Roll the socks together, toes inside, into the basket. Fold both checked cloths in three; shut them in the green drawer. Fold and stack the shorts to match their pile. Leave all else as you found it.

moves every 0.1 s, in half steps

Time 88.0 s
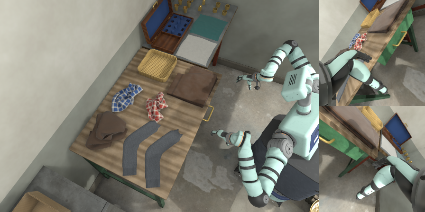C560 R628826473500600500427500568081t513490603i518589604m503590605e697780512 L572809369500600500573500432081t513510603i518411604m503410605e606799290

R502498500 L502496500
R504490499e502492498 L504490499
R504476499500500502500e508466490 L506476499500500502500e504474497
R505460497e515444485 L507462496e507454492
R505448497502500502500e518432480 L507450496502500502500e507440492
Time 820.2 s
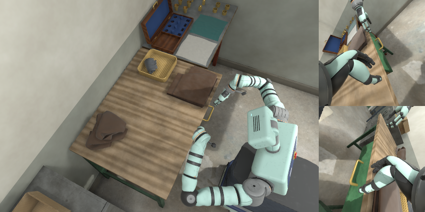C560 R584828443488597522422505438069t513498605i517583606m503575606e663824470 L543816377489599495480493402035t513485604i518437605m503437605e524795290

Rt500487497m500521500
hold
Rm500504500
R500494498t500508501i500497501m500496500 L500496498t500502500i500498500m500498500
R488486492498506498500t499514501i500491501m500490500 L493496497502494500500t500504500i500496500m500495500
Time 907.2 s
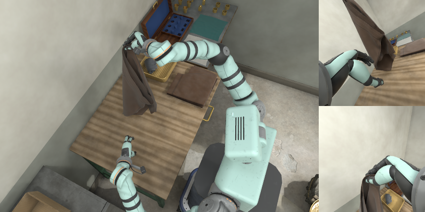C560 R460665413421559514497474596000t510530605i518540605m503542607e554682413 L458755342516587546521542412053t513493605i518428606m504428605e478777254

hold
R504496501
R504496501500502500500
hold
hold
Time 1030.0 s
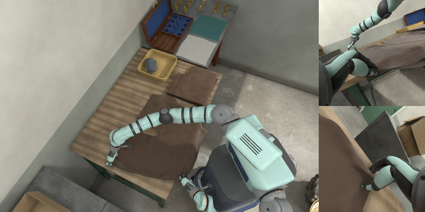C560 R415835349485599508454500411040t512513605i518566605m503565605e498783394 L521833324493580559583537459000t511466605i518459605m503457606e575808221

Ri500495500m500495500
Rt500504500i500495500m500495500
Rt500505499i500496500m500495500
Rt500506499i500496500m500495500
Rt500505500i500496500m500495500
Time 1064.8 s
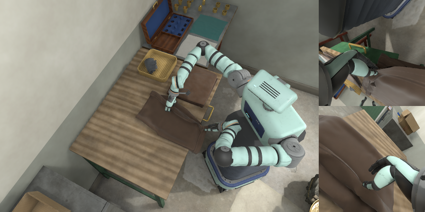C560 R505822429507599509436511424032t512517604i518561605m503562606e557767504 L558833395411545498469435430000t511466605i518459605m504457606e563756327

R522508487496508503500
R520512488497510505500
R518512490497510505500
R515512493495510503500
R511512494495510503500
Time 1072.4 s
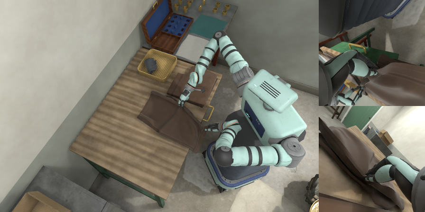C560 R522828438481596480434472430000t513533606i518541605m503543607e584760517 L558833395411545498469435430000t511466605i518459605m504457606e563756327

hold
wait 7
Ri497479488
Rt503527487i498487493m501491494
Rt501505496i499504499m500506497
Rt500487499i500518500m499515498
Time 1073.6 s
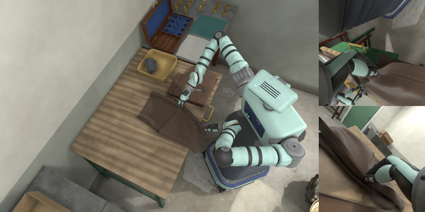C560 R522828438481596480434472430000t513533605i518543605m505545607e584760517 L558833395411545498469435430000t511466605i518459605m504457606e563756327

Rt500483499i500518500m499514499
Rt500482500i500518500m499514500
R504496499t500491500i500508500m500507500
Rt500498500i500502500
hold
hold
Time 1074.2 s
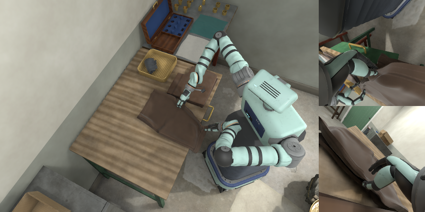C560 R522828438481596480434472430032t513517604i518562605m503562605e584760517 L558833395411545498469435430000t511466605i518459605m504457606e563756327

hold
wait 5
R502496500503500495500
R502496500509500492500
R500494498512500489500
R499492496515500485500
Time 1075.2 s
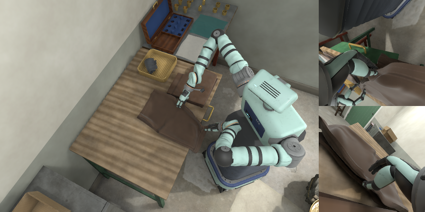C560 R522828438487598487432482429032t513517604i518562605m503562605e579754515 L558833395411545498469435430000t511466605i518459605m504457606e563756327

R501492496519500482500
R502494498521500481500
R502494498521500481500
R502494498521500481500
R500496498521500481500
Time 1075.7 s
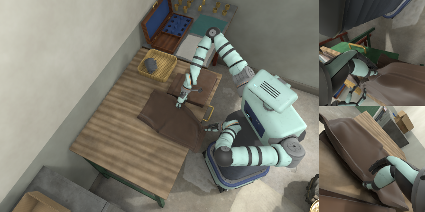C560 R522828438505600506432508428032t513517604i518562605m503562605e569743506 L558833395411545498469435430000t511466605i518459605m504457606e563756327

R500496498520500479500
R502496498520500479500
R502496498521500481500e463470453
R502496500519500484500
R502498500517500484500
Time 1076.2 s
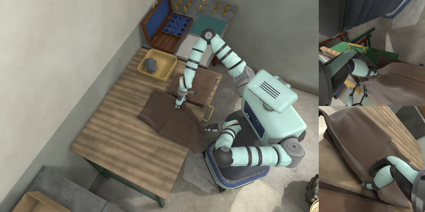C560 R522828439523594525435534432032t513517604i518562605m503562605e560734494 L558833395411545498469435430000t511466605i518459605m504457606e563756327

R502498500514500487500
R504496499510500490500
R504496499
hold
hold
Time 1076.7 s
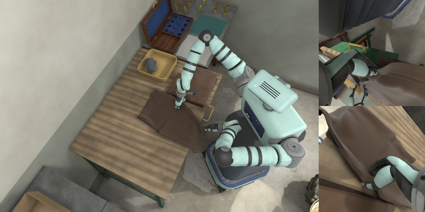C560 R523828439529591530438542434032t513517604i518562605m503562605e556731489 L558833395411545498469435430000t511466605i518459605m504457606e563756327

R505498503502500500500
R508498507
R510498508504500497500
R513500512504500497500
R513500516504500497500
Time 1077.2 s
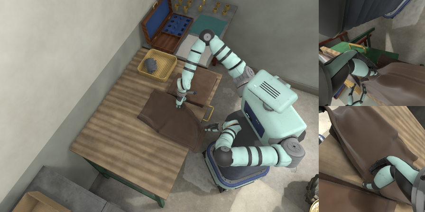C560 R525828442531589532439545435032t513517604i518562605m503562605e557731490 L558833395411545498469435430000t511466605i518459605m504457606e563756327

R513498516505500497500
R515498515504500497500
R515498515504500497500
R513496516504500497500
R513496514504500497500
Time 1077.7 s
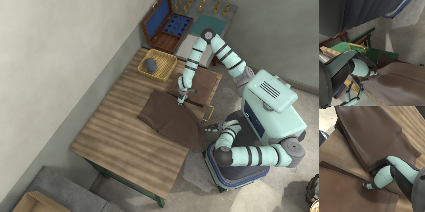C560 R528828446533587535440548436032t513517604i518562605m503562605e559732493 L558833395411545498469435430000t511466605i518459605m504457606e563756327

R511496512
R508496509
hold
hold
R504496499
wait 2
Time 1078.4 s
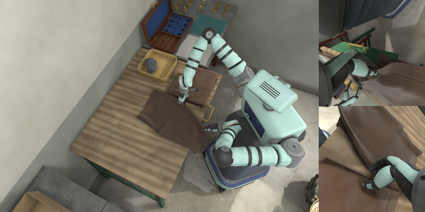C560 R529828448534587536440549437032t513517604i518562605m503562605e561733495 L558833395411545498469435430000t511466605i518459605m504457606e563756327

R502488502
R501478506498498500500
R500470510498496502500
R499464513496496503500
R494458511495496503500
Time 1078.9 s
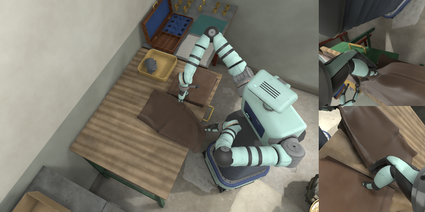C560 R528824450532588535441548435032t513517604i518562605m503562605e566737502 L558833395411545498469435430000t511466605i518459605m504457606e563756327

R490456510493496504500
R488458509491496504500
R485458507489496504500
R483458506489496504500
R481458506489496504500
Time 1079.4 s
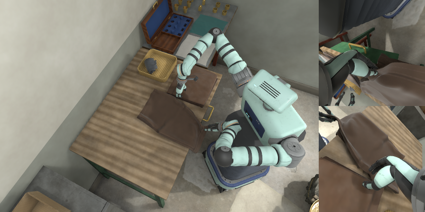C560 R523812452527593527442538428032t513517604i518562605m503562605e573748511 L558833395411545498469435430000t511466605i518459605m504457606e563756327

R478458505489496504500
R476460503489496504500
R474464501489496504500
R476468501489496504500
R480474500493498504500
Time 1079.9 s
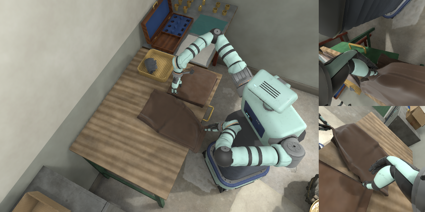C560 R516802453522596517444527422032t513517604i518562605m503562605e574750511 L558833395411545498469435430000t511466605i518459605m504457606e563756327

R484480499495500503500
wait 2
R504496499
hold
Lt506465480i496523487m501513492
Lt505476488i498513493m500505495
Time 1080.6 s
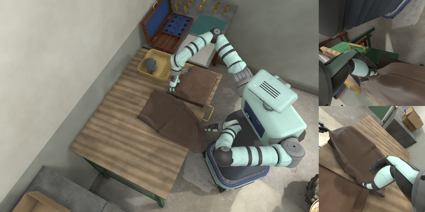C560 R513800453521597514443524421032t513517604i518562605m503562605e573749511 L558833395411545498469435430000t511466605i518459605m503457606e563756327

Lt503500498i499493500m500491499
Lt502517500i500480500m501484500
Lt503520500i499480500m501482500
Lt501519500i500482499m501486500
Lt500508500i500493500m500493500
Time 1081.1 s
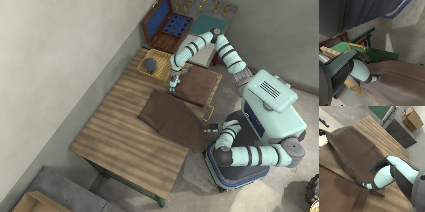C560 R513800453521597514443524421032t513517604i518562605m503562605e573749511 L558833395411545498469435430032t513483605i518438605m504439605e563756327

Lt500502500m500498500
hold
Li500501500
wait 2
L502500500
L502502500
L504502499
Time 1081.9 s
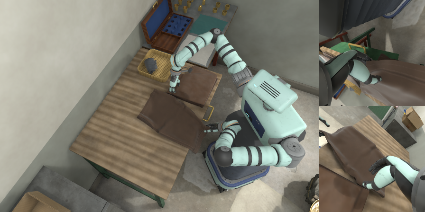C560 R513800453521597514443524421032t513517604i518562605m503562605e573749511 L558834395411545498469435430036t513485605i518437605m504436605e563757327

L508498498
L512494498
L516490499
L518488500
L520488500
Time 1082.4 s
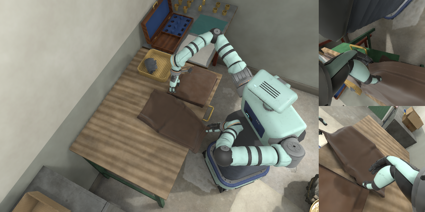C560 R513800453521597514443524421032t513517604i518562605m503562605e573749511 L561833395411545498469435430036t513485605i518437605m504436605e563756328

L520488500
L514492499
hold
hold
hold
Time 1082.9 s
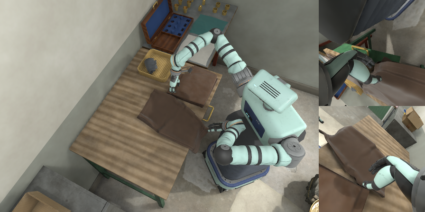C560 R513800453521597514443524421032t513517604i518562605m503562605e573749511 L563831395411545498469435430036t513485605i518437605m504436605e563756329

L504496497505496497500
L504496497509490494500
L505496497512486491500e499508486
L505494497516484488500
L504492497520482488500
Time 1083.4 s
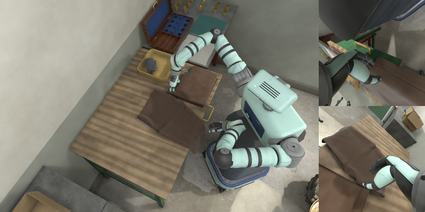C560 R513800453521597514443524421032t513517604i518562605m503562605e573749511 L564831395415552494473446420036t513485605i518437605m504436605e563758326

L504492497522480487500
L503490495522480487500
L503490493522480487500
L501490494521480485500
L501488494519480486500
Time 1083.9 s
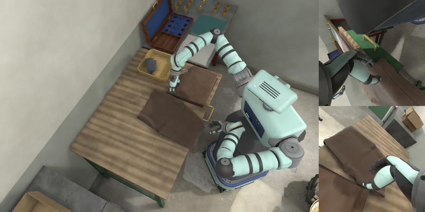C560 R513800453521597514443524421032t513517604i518562605m503562605e573749511 L564829393425565490484467407036t513485605i518437605m504436605e564764316

L501486494520480488500
L499486494522478487500
L499486494522480487500
L498486492520480488500
L498486492522480487500
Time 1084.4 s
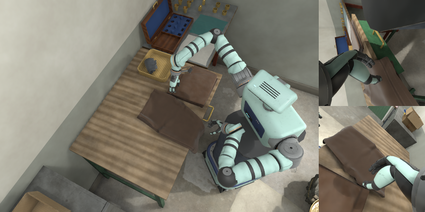C560 R513800453521597514443524421032t513517604i518562605m503562605e573749511 L564826392436576490501488401036t513485605i518437605m504436605e566769308

L498486492522480487500
L496484491521480485500
L496484491521480485500
L498484490520480488500e513510473
L496484491520480488500
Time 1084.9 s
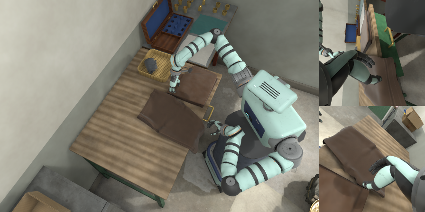C560 R513800453521597514443524421032t513517604i518562605m503562605e573749511 L563823390449586496520507402036t513485605i518437605m504436605e570774299

L494482491521480485500
L493480487521482485500
L491480486521482485500
L487478486523482485500
L485476485523482485500
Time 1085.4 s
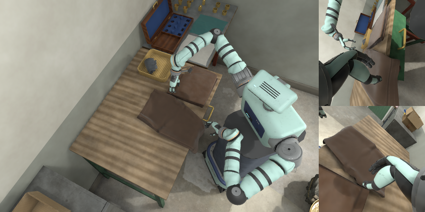C560 R513800453521597514443524421032t513517604i518562605m503562605e573749511 L560818387462592507539523411036t513485605i518437605m504436605e575776291

L484474481521480485500
L482472481521480485500
L480472482521482485500
L480474482519484486500
L482476483518484488500
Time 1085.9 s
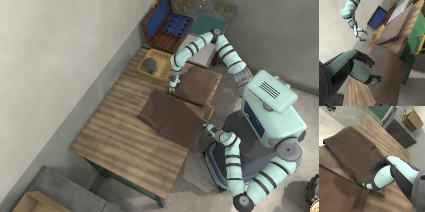C560 R513800453521597514443524421032t513517604i518562605m503562605e573749511 L554811382473594519558532425036t513485605i518437605m504436605e581776282

L487480486516488490500
L492484489511492494500
L497490495505494497500
hold
L502498500500500500500
hold
